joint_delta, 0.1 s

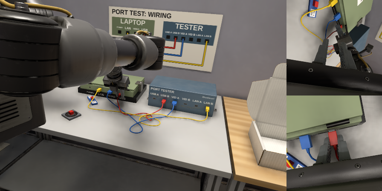R joints 80 -2 -94 70 -64 -30 136, 629 55 47, 45 16 -88, 34 -94 0, 16. L joints 112 29 -126 140 -46 -49 -104, 489 142 171, 64 -31 -70, 67 -23 71, 26. Torso joints 764. Base. Camera -65 -561 476, 75 52 -42, 59 -81 6

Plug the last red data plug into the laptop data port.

R500494498479513504485484 L497504502497503503492500 B500500500
